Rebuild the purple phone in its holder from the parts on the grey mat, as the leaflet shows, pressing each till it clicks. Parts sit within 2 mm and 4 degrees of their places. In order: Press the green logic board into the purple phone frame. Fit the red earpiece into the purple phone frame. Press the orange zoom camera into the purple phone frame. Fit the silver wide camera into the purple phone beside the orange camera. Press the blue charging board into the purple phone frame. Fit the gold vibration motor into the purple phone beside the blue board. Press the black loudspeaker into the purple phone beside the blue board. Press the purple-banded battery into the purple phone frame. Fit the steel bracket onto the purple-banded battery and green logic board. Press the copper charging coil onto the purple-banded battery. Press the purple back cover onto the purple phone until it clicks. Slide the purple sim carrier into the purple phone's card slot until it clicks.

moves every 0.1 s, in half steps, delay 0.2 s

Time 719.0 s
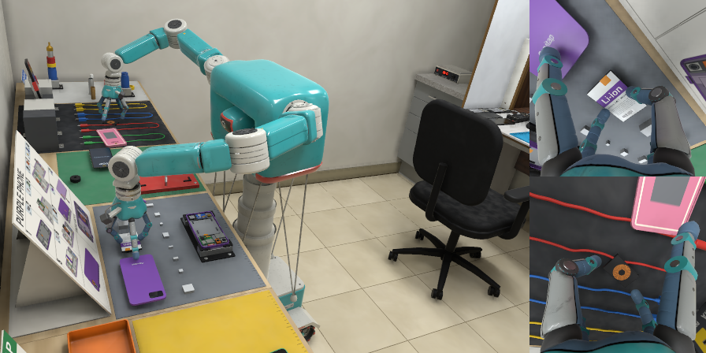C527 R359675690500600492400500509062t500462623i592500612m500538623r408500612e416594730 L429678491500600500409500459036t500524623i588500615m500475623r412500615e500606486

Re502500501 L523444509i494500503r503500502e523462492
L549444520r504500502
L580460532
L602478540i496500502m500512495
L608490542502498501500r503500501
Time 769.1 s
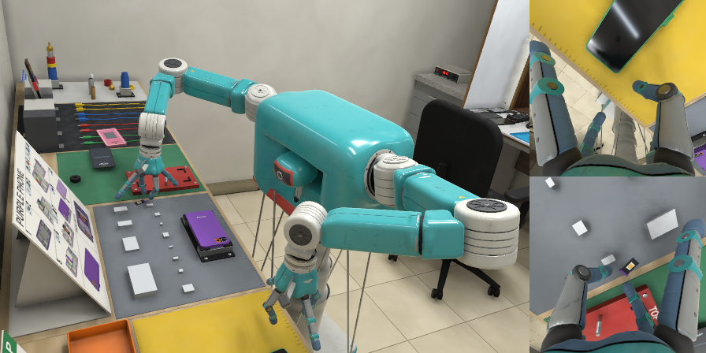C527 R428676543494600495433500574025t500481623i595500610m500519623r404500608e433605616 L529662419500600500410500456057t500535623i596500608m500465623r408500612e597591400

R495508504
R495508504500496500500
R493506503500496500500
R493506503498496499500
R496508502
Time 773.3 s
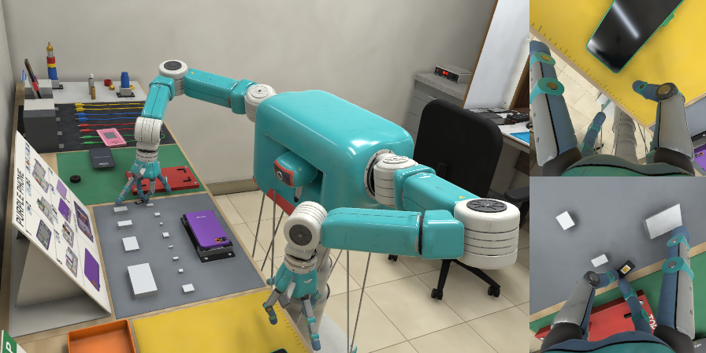C527 R426678545494600494429500570005t500492623i586500617m500510623r416500617e434606618 L529662419500600500410500456057t500535623i596500608m500465623r408500612e597591400

R525440488500444500500r505500503
R530458485500424500500
R534472483502414501500
R537482482502410501500
R535488481500408500500e493496478
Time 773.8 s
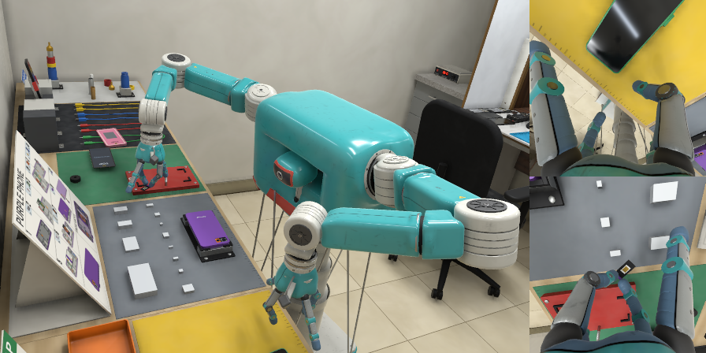C527 R431665542497600492405500531005t500492623i585500617m500510623r423500621e434601617 L529662419500600500410500456057t500535623i596500608m500465623r408500612e597591400

R534492483500408500500
R533496484500408500500
R532498483502408501500
R530498485502408501500
R530498485500410500500
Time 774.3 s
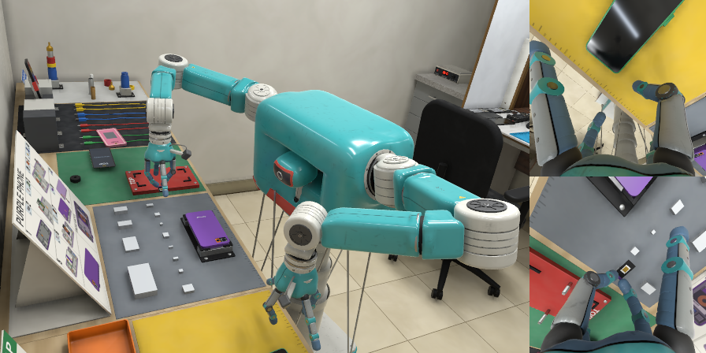C527 R441663537504600493414500448005t500492623i585500617m500510623r424500622e432602612 L529662419500600500410500456057t500535623i596500608m500465623r408500612e597591400

R530498485500408500500
R528498485499408502500e490504466
R528498485499408502500e493500465
R529498486500408500500
R529498486502408501500
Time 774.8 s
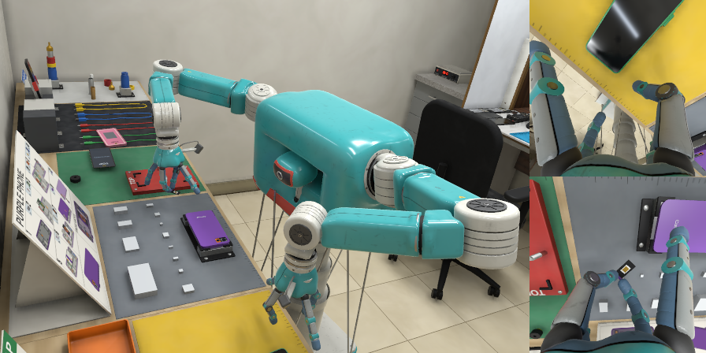C527 R448663533507600498483499401005t500492623i585500617m500510623r424500622e429603603 L529662419500600500410500456057t500535623i596500608m500465623r408500612e597592400

R528496485502408501500
R528496485500408500500
R529498486500408500500
R529498486499408502500e499498460
R530498485499408502500e500498458
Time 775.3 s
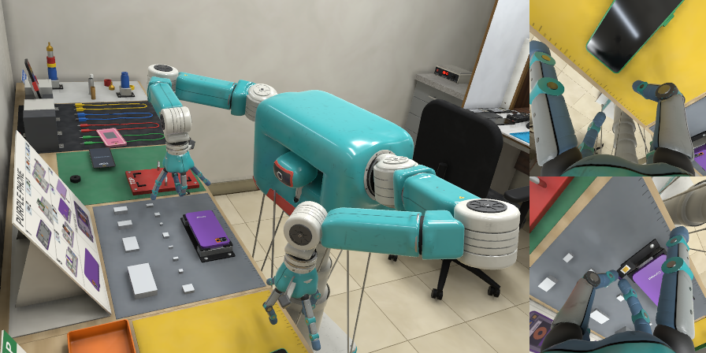C527 R456663529506600505564500423005t500492623i585500617m500510623r424500622e428606593 L529662419500600500410500456057t500535623i596500608m500465623r408500612e597592400

R529498486502408501500
R529498486502408501500
R529498486500408500500
R529496486500408500500
R530496485500408500500
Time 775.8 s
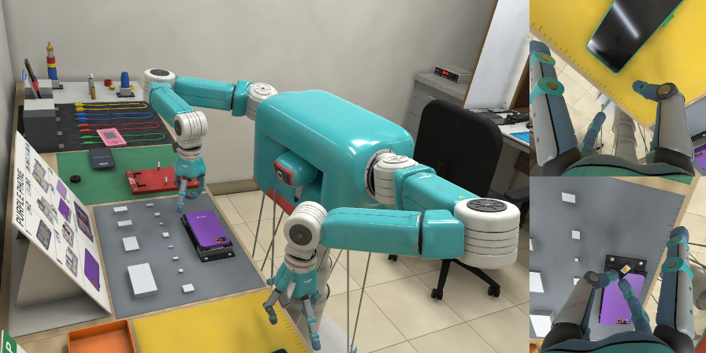C527 R464663525500600508600500498005t500492623i585500617m500510623r424500622e428606583 L529662419500600500410500456057t500535623i596500608m500465623r408500612e597591400

R530498485500408500500
R532498486499408502500
R533498484499410502500
R536498484502410501500e507496463
R536498484502408501500e509492463
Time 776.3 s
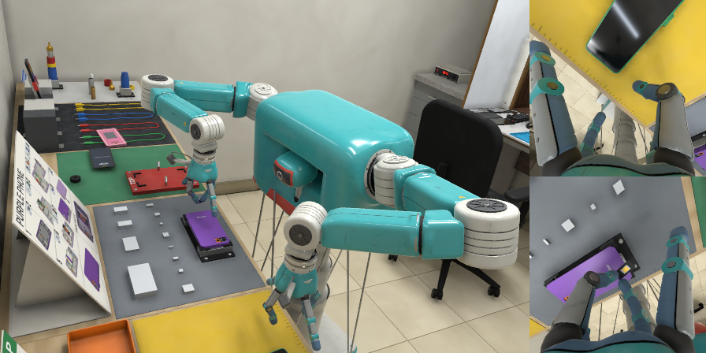C527 R472663521494600504567501574005t500492623i585500617m500510623r424500622e429608573 L529662419500600500410500456057t500535623i596500608m500465623r408500612e597591400

R537498482500408500500e511498464
R540498482500412500500
R544498480500414500500
R549498476500420500500
R563502466500450500500
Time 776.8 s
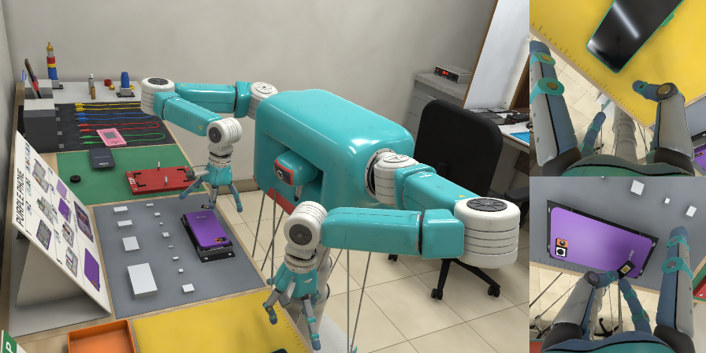C527 R481663516492600499489500599005t500492623i585500617m500510623r424500622e432607563 L529662419500600500410500456057t500535623i596500608m500465623r408500612e597591400

R575510460500480500500
R567524464
R545536478
R524536490
R510528497
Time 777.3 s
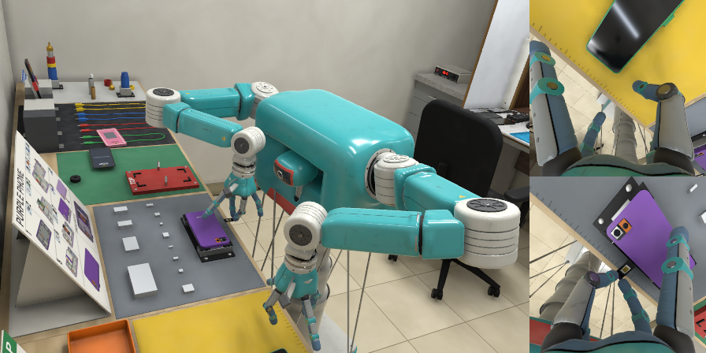C527 R498667507493600497459500591005t500492623i585500617m500510623r424500622e441611545 L529662419500600500410500456057t500535623i596500608m500465623r408500612e597591400

R503514500
hold
hold
hold
hold
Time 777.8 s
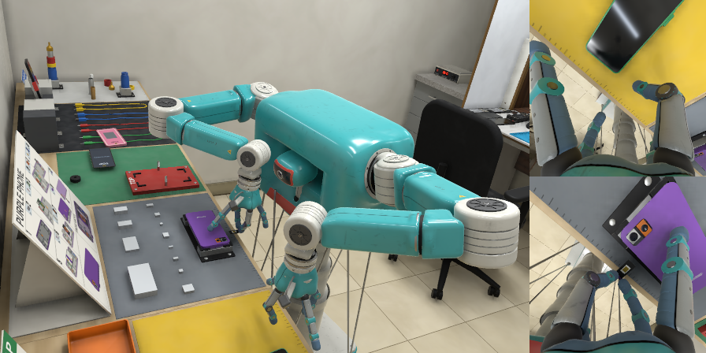C527 R500672506493600496459500591005t500492623i585500617m500510623r424500622e442613544 L529662419500600500410500456057t500535623i596500608m500465623r408500612e597591400

R499498502t500513492m500481488
R496502499t500514491m500480487
R494506498
R494506498502502501500r501500500
R494504498
R496502499
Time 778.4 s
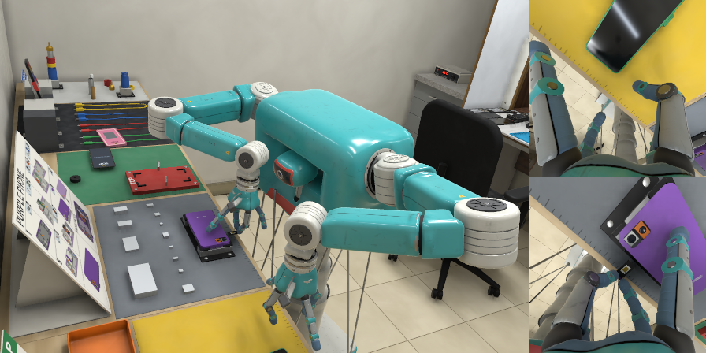C527 R498674505493600497460500591005t500492623i585500617m500510623r424500622e441614545 L529662419500600500410500456057t500535623i596500608m500465623r408500612e597591400

R496500499
hold
R498496499
R498496499
hold
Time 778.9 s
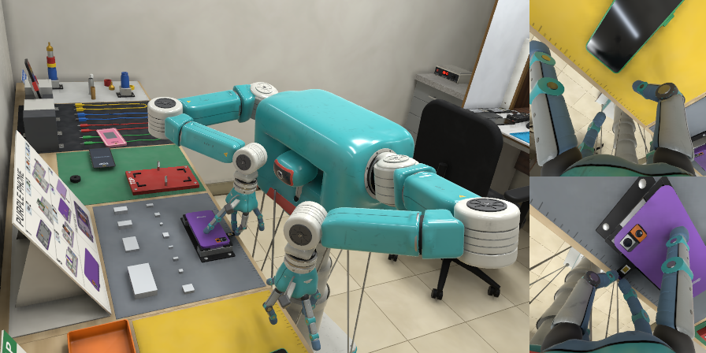C527 R497674505492600497460499592005t500492623i585500617m500510623r425500622e441614545 L529662419500600500410500456057t500535623i596500608m500465623r408500612e597591400

R497498500
hold
R497498500
R497498500
R496498499
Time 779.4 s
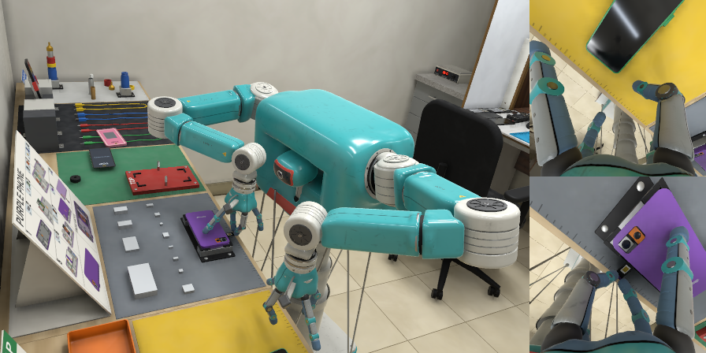C527 R497674505493600497460500592005t500492623i585500617m500510623r425500622e441614546 L529662419500600500410500456057t500535623i596500608m500465623r408500612e597591400

R496498499
R494498498
R491498499
R502498501500500500500
hold
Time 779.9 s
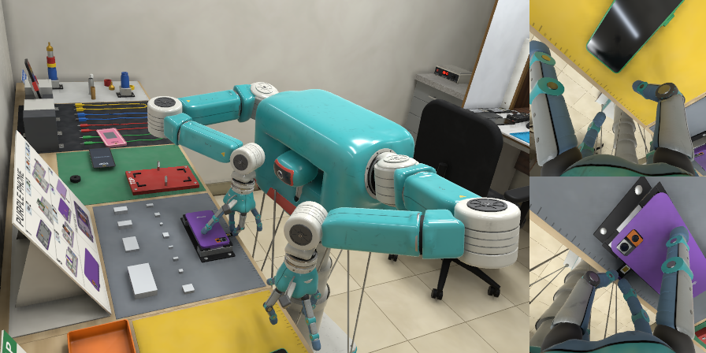C527 R495674504493600497460500591005t500492623i585500617m500509623r425500622e440614547 L529662419500600500410500456057t500535623i596500608m500465623r408500612e597591400

hold
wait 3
Rt500516490m500478485r499500500
R497498500t500521486m500472479
R496496499t500521485m500471478
R492496497
